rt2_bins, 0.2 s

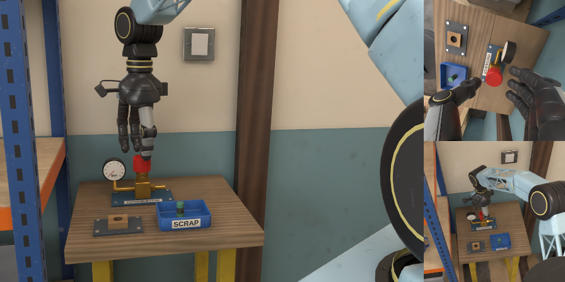R 800 -122 136, -1 0 -100, 96 -30 -1, 55, tips 0 -40 176, 30 38 178, 0 38 178, -30 38 178. Camera -7 375 398, 72 -65 -25, -66 -75 3

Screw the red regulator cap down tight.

0 128 128 128 130 128 201 162 128 128 128 128 128 128 128 128 128 128 128 128
